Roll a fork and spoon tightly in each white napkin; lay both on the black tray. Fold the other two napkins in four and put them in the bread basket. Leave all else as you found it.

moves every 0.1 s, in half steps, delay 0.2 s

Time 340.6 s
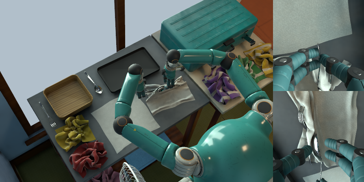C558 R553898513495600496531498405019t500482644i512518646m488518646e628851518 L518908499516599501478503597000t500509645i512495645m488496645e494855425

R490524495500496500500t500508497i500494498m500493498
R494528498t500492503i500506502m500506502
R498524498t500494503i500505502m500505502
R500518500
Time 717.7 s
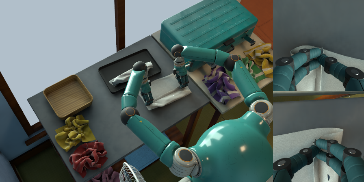C558 R579914521522591464547458422000t500493644i512505645m488504646e638860522 L527914490522591464453542577000t500507644i512495645m488494646e502856437

R496490500i500503500m500503500 L500490502t500503501m500497501
R496486502504500500500t500501500e498482500 L498484502
R496482502504498500500i500499500e496472500 L498482504t500499500i500501500
R496480504504498498500e496472498 L498480506
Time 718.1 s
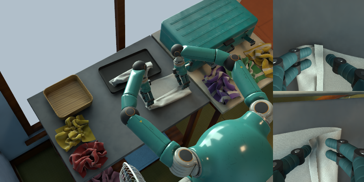C558 R579913521523591465547459422024t500479646i512520647m488520646e637859522 L527913490522590464454543578024t500521645i512480646m488480646e502855437

R496482506504498498500e496476498 L498482506502500500500
R493484508508500501500 L495482508506500504500
R491482509512500505500 L495484510512500507500
R489482513512500505500 L493484513513500507500
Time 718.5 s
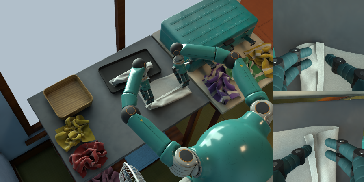C558 R578909522523592468547461421022t500480646i512519646m488519646e636854522 L526909491522591464454542578022t500520645i512481646m488481647e503853438

R489482517512500505500 L491484517513500507500
R486486519512498505500 L490484521513498509500
R486486523512498505500 L490486523513500509500
R484490523514500505500 L488490523511500509500
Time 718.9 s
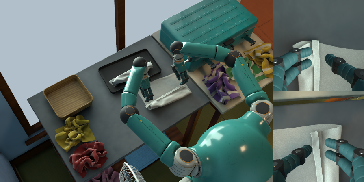C558 R576905525520595476549469418022t500480646i512519646m488519646e636850522 L525905494517594472452533581022t500520645i512481646m488481647e501850437

R484494523512500505500 L488494523512500507500
R486498521512500505500 L488498523512500507500
R488500523512500507500 L488500521512500507500
R488504523510500507500 L488504523512500507500
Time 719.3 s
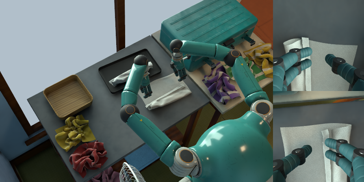C558 R572903530517597485550478416022t500480646i512519646m488519646e634848521 L522903499511597481450522584022t500520645i512481646m488481647e502848437

R488508525509500509500 L488508523512500507500
R488512525509500509500 L488512525512500507500
R488512525510500507500 L488514525510500505500
R488516525510500507500 L488516525510500505500
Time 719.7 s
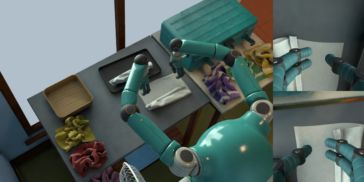C558 R570904535512599492551487415022t500480646i512519646m488519646e634848521 L520904504507599489449513585022t500520645i512481646m488481647e502847437

R488518525510500507500 L488516523510500507500
R495512518508500505500 L493512513
L498504506504500502500
R500500500 L500500500502500500500
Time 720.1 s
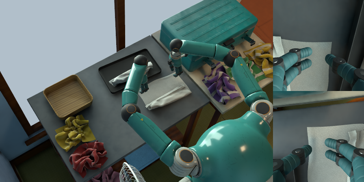C558 R567907541507600499551496414022t500480646i512519646m488519646e634850521 L517907510502600496449505586022t500520645i512481646m488481647e503849438

hold
L500502500
R500508500e500494500 L500508502
R500514500498500502500e506498500 L500514504
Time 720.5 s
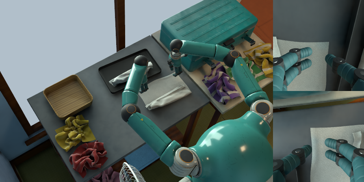C558 R567908541506600501552498414022t500480646i512519646m488519646e634850521 L517908510502600498449503586022t500520645i512481646m488481647e503849438

R502516500e504510502 L502518504
R502518498e502512502 L502518502
R502520498 L500520502e502504502
R502518500498500502500 L500518502
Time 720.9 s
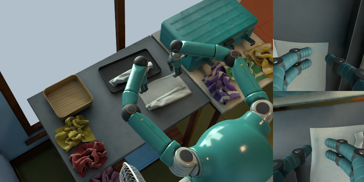C558 R567910541505600500551497414022t500480646i512519646m488519646e635850521 L517910511502600498449503586022t500520645i512481646m488481647e503850439

R502518500 L502516504
R502516500 L500518504
R500510498
R500504500 L500504500
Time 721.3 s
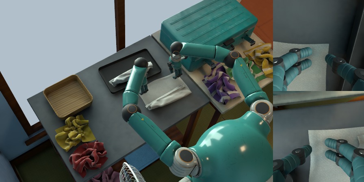C558 R567914541505600499552497414022t500480646i512519646m488519646e636852522 L517914512502600498449503586022t500520645i512481646m488481647e504852439

hold
L500500500500498500500
hold
hold
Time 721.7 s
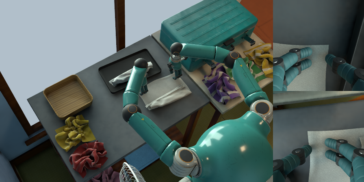C558 R567915541505600499552497414022t500480646i512519646m488519646e636853522 L517916512502600498449503586022t500520645i512481646m488481647e504852439

hold
R500502500 L502502500
R500504500 L502504500
R500506500 L500506500
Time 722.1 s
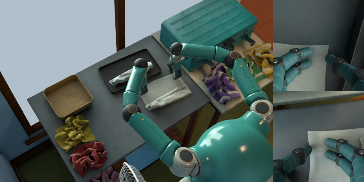C558 R567916541505600499552497414022t500480646i512519646m488519646e636853522 L517916512502600498448503585022t500520645i512481646m488481647e504852439

R500506500 L500506500
R502508500 L500506500
R502508498 L500508500
hold
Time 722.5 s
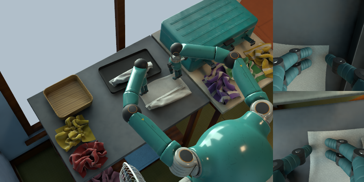C558 R567916541504600499552497414021t500480645i512519646m488519646e636854522 L517917512502600498448503585022t500520645i512481646m488481647e504853440

hold
R500508500
Lt500500501
Lm500501500
Rt500501500i500499500m500499500 Lt500499501i500501501m500502500
Rt500504500i500495500m500495500 Lt500495500i500504500m500505500
Li500505500m500505500
Rt500504500i500495500m500495500 L500506498t500495500i500505500m500505500
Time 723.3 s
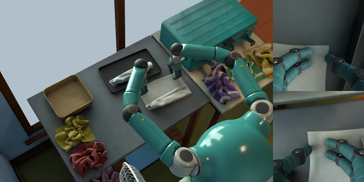C558 R567916541504600500552498414021t500480645i512519646m488519646e636854522 L517917512502600498448502585021t500519645i512481646m488481647e504853439

Rt500505500i500495500m500495500 Lt500495500i500505500m500505500
R502508498i500495500m500495500 Lt500495500i500505500m500505500
Rt500505500i500495500m500495500 Lt500495500i500505500m500505500
Rt500505500i500495500m500495500 Lt500495500i500505500m500506500
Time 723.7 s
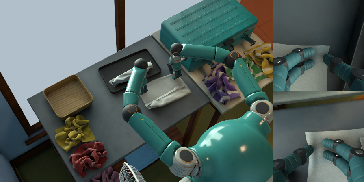C558 R567916541504600500552498414013t500483645i512513647m488514647e636854522 L517917512502600498448502585012t500515646i512486647m488487647e504853439

Rt500505500i500495500m500495500 Lt500495500i500505500m500506500
Rt500505500i500495500m500495500 L500508498t500494500i500505500m500506500
Rt500505500i500495500m500495500 Lt500494500i500506500m500506500
Rt500505500i500495500m500495500 L500508500t500494500i500506500m500506500
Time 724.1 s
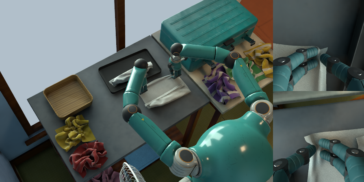C558 R567916541504600499552497414003t500488646i512508647m488509647e636854522 L517917512502600498448502585002t500511646i512491647m488492647e504853439

Rt500505500i500495500m500495500 Lt500494499i500506499
Rt500505500m500495500 L498508500t500492496i500506497m500508496
Rt500506500 L498508500t500481490i500513493m500516492
Rt500505499i500498499m500498499 Lt500473483i500519489m500523487
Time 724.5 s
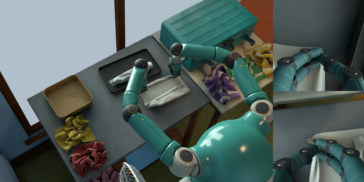C558 R567916541504600499552497414000t500492646i512503647m488504647e636854522 L517916512502600498448503585000t500507647i512496647m488495648e504853439

Rt500513494i500489495m500490495 Lt500473483i500518490m500524487
R502508500t500522487i500482491m500482491
Rt500526483i500479488m500478488
hold
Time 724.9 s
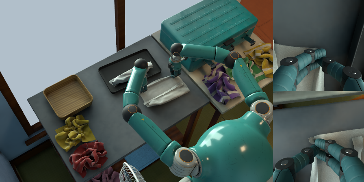C558 R567916541504600499552497414000t500495646i512501647m488503647e636854522 L517917512502600498448503585000t500503645i512505643m488496647e504853440

R502508502500500500500
hold
L498508500
hold
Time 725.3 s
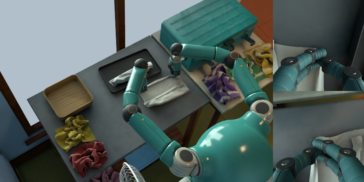C558 R567916541504600499552497415000t500498644i512498646m488500646e636854522 L517917512502600498448503585000t500503645i512505643m488496647e504853440

hold
hold
hold
R504510502
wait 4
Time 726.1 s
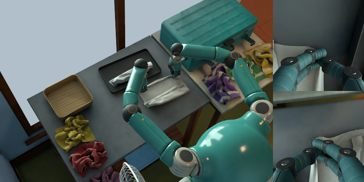C558 R567916541503600499552497415000t500498644i512498646m488500646e636854522 L517917512502600498448503585000t500503645i512505643m488496647e504853440

R502508502 L498506500
R504502502 L498498500
R504494502 L498490498
R506486500 L500482496
R504480498500500498500t500520487 L502476496
R502478496500500498500 L502476496498502502500
R502476494500500498500t500520487 L502476494
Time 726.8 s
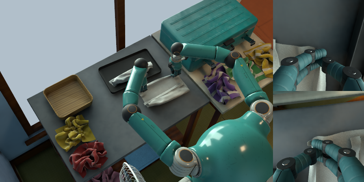C558 R568915541504600499552497414000t500500643i512497645m488497645e637853522 L517915512502600498448503585000t500503645i512505643m488496647e504852439

R507474490 L505474490
R509472487t500495503i500507502m500507502 L507470487
R512470481 L512470481
R514468477t500495502 L514470477
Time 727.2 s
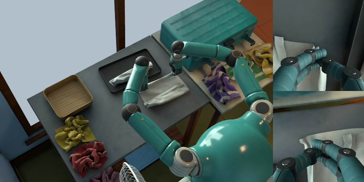C558 R569910540505600499552497414000t500500643i512497645m488497645e637850522 L518909510501600497449503586000t500503645i512505643m488496647e503849438

R516470475 L516472473
R516474473t500495501i500504501m500504501 L518474471
R518478469 L518478471
R518482469t500494501e524482502 L518482471
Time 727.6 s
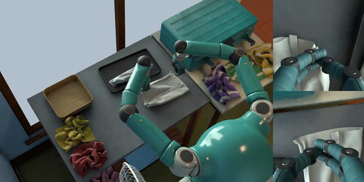C558 R572903535505600500552497414000t500499644i512501646m488501646e641847523 L520903505501600497449503586000t500503645i512505643m488496647e500845435

R521484467t500495501m500504501 L521484467
R523486466i500504501 L521486464
R523490460t500496501i500504501m500503501 L523490460
R523490462 L523490464
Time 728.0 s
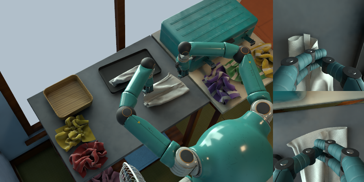C558 R576898528505600500552497414000t500499643i512501645m488501646e646844524 L525898499501600497449503586000t500503645i512505643m488496647e497842431

R516494477m500504501 L514494477
Rt500496501 L505498492
hold
R498502500t500495501i500505502m500505502
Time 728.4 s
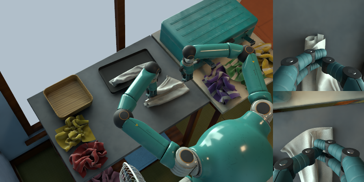C558 R580896521505600500552497414000t500499642i512501645m488501645e651843524 L529896492501600497449503586000t500503645i512505643m488496647e495841427

hold
Ri500506502
R500500500t500495501m500506502
R496500504t500493502i500508503m500508503 L497504508
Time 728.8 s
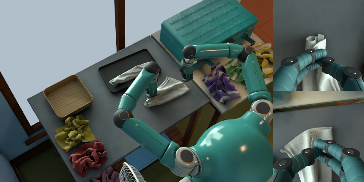C558 R580897521505600499552497414000t500498641i512501645m488501645e651843524 L529896492501600497449503586000t500503645i512505643m488496647e495841427

R485500513t500484503i500516504m500516504 L490508519500500498500
R479502518t500475503i500525504m500525504 L486512527
R476504520t500478502i500522501m500522501 L486512529
R479506518t500487501i500514500m500513500 L486514529502498500500
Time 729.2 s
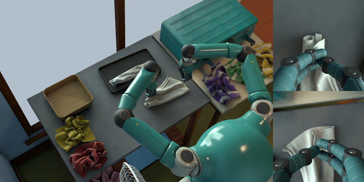C558 R578897523505600499552496414003t500489643i512509647m488509647e649843524 L528897494502600497449504586000t500503645i512505643m488496647e495842428

R481506519t500496500i500505499m500505499 L488514527
R481508519 L488516525
R481508519t500501500i500499499m500499499 L490516523
R483508517500500502500t500501501 L488518521
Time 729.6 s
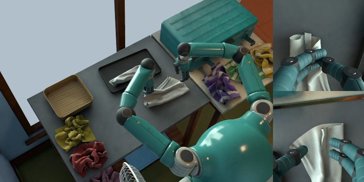C558 R574898527506600499552496414036t500473644i512526648m488526648e644844523 L525900500502600497448503585000t500503645i512505643m488496647e497844431

R485510517t500502501i500499500 L490518519
R487512517i500499500m500499500 L490520519
R485514517 L491522517502500500500
R485516517i500499500 L493524517
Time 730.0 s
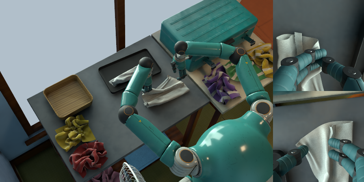C558 R570900531505600499552496414033t500474645i512525647m488525647e641846523 L523904505502600497448503585000t500503645i512505643m488496647e500846434

R487516515m500499500 L493522515
R489518515t500501500i500499499 L493524513
R491520515 L493526513
R491516511i500499500 L495522510
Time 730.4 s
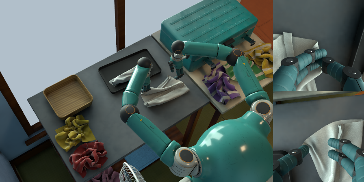C558 R567903534505600499552496414032t500475645i512524647m488524647e637848522 L521909508502600498448503585000t500503645i512505643m488496647e502849437

hold
hold
hold
hold
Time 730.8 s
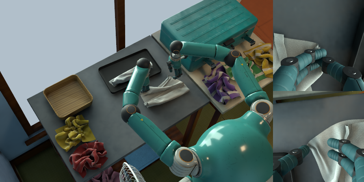C558 R566906536505600499552496414030t500476645i512523647m488524647e635849521 L520913510502600498448503585000t500503645i512505643m488496647e503851438

hold
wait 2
R496504500t500502499i500498499m500497499 L496504504498500500500t500480487i500509494m500520489
R494508500t500507498i500494498m500493498 L494508506t500495495i500495500m500506496
R494512498500500502500t500502499i500497499m500497499 L494508504t500513500i500481503m500489499
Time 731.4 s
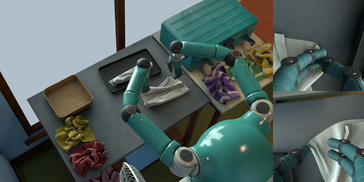C558 R566906536505600499552497414030t500476645i512523647m488524647e635849521 L520913510502600498448503585000t500503645i512505643m488496647e503851438

R496510496t500507498i500494498m500494498 L494504502t500519501i500477503m500483499
R496510496t500497502i500502501m500502501e500498500 Lt500522502i500478504m500481500
R494510498498500502500t500498502 Lt500514502i500484503m500488501
R494510498 L500498498t500504501i500493501m500496501
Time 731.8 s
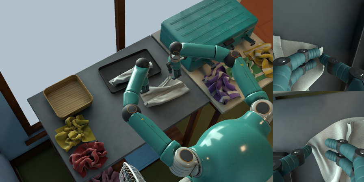C558 R564908536504600499552497414020t500481644i512518645m488518645e635850521 L519914511502600497448503585010t500515645i512490645m488486646e504851439

R496510498 L500496498
R496512496 L500496496
R494510496500500502500 L502494496
R494510498 L504490494
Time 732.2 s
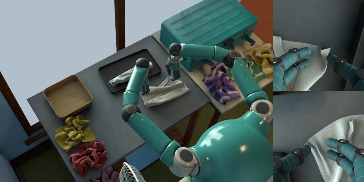C558 R563910535503600498552497414026t500478646i512521646m488521647e634851521 L519913510502600497448503585027t500523646i512479646m488478647e503852439

R496510498 L505490492
L502494494
L502498498
hold
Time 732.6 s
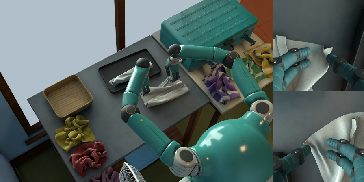C558 R562912534502600498552497415026t500478646i512521646m488521647e634852521 L519912509502600497448503585026t500522646i512479647m488479647e502851438

hold
hold
R500506498 L502506500
R500510496500500502500 L504510500500502502500
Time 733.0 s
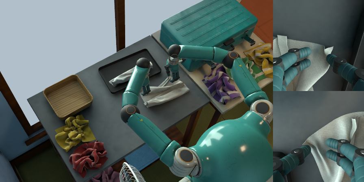C558 R562912534502600498552497415026t500478646i512521646m488521647e634852521 L520911509502600497448503585026t500522646i512479647m488479647e502850437

R500512496 L504514498
R502510496 L504514498
R500510494498500500500 L504514500
R500510496 L504512500
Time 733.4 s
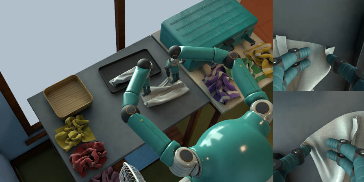C558 R562914534501600498552498414026t500478646i512521646m488521647e634853521 L521914509501600497449503586026t500522646i512479647m488479647e502851438

L502508500
hold
hold
hold
